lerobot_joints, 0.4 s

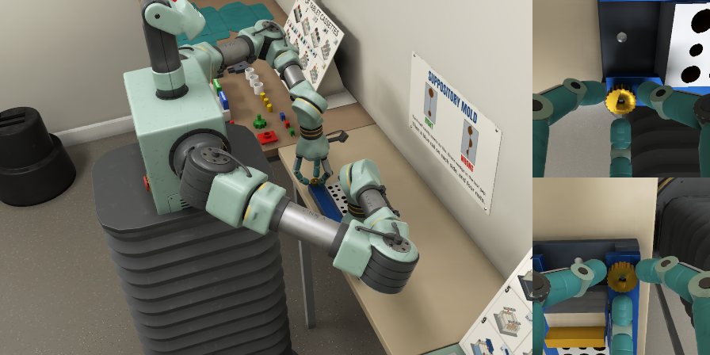R joints 68 43 -90 125 -146 105 81, 374 -173 57, 0 0 -100, -85 52 0, 29, tips 0 -22 146, 19 11 146, -19 12 146. L joints 80 39 -106 125 -137 91 2, 372 158 57, 0 0 -100, 49 -87 0, 30, tips 0 23 146, 20 -11 146, -20 -12 146. Torso joints 455. Base. Camera -49 -1193 1164, 16 78 -61, 96 -28 -10
{"right_j1.pos": 67.8, "right_j2.pos": 43.1, "right_j3.pos": -90.2, "right_j4.pos": 125.2, "right_j5.pos": -145.7, "right_j6.pos": 105.0, "right_j7.pos": 81.1, "right_grip.pos": 20, "right_thumb_x.pos": 0.0, "right_thumb_y.pos": -22.3, "right_thumb_z.pos": 146.3, "right_index_x.pos": 19.3, "right_index_y.pos": 10.7, "right_index_z.pos": 146.3, "right_middle_x.pos": -19.0, "right_middle_y.pos": 11.9, "right_middle_z.pos": 146.4, "left_j1.pos": 80.3, "left_j2.pos": 39.2, "left_j3.pos": -106.4, "left_j4.pos": 124.9, "left_j5.pos": -136.7, "left_j6.pos": 91.0, "left_j7.pos": 1.9, "left_grip.pos": 21, "left_thumb_x.pos": 0.0, "left_thumb_y.pos": 23.2, "left_thumb_z.pos": 146.3, "left_index_x.pos": 20.1, "left_index_y.pos": -11.2, "left_index_z.pos": 146.4, "left_middle_x.pos": -19.8, "left_middle_y.pos": -12.0, "left_middle_z.pos": 146.1, "t1.pos": 454.7, "forward.pos": 0.0, "left.pos": 0.0, "turn_left.pos": 0.0}

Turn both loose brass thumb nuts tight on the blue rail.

{"right_j1.pos": 78.7, "right_j2.pos": 42.1, "right_j3.pos": -104.3, "right_j4.pos": 125.2, "right_j5.pos": -137.8, "right_j6.pos": 92.5, "right_j7.pos": 21.8, "right_grip.pos": 20, "right_thumb_x.pos": 0.0, "right_thumb_y.pos": -22.8, "right_thumb_z.pos": 146.3, "right_index_x.pos": 19.4, "right_index_y.pos": 11.0, "right_index_z.pos": 146.3, "right_middle_x.pos": -19.0, "right_middle_y.pos": 12.0, "right_middle_z.pos": 146.4, "left_j1.pos": 68.9, "left_j2.pos": 40.7, "left_j3.pos": -91.7, "left_j4.pos": 125.0, "left_j5.pos": -145.0, "left_j6.pos": 104.7, "left_j7.pos": 60.7, "left_grip.pos": 21, "left_thumb_x.pos": 0.0, "left_thumb_y.pos": 22.9, "left_thumb_z.pos": 146.3, "left_index_x.pos": 20.1, "left_index_y.pos": -11.9, "left_index_z.pos": 146.3, "left_middle_x.pos": -19.5, "left_middle_y.pos": -12.0, "left_middle_z.pos": 146.1, "t1.pos": 454.7, "forward.pos": 0.0, "left.pos": 0.1, "turn_left.pos": 0.0}
